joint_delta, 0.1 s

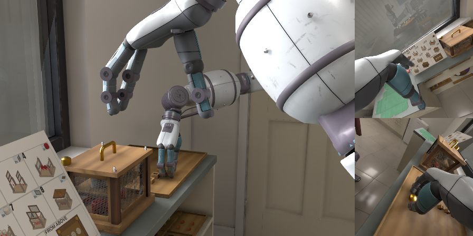R joints 108 54 -90 99 110 -59 -53, 692 -185 28, 0 -3 -100, 2 100 -3, 31, tips 22 32 153, 34 84 155, 9 84 154. L joints 12 79 65 120 90 -103 19, 459 546 411, 0 1 -100, -100 2 0, 119, tips 21 14 152, 30 -130 154, 6 -130 154. Torso joints 427. Base. Camera 230 1171 543, 30 -93 -23, -95 -31 0

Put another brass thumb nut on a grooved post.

R500500500500500500500493t500505500i500494500m500495500 B500500500
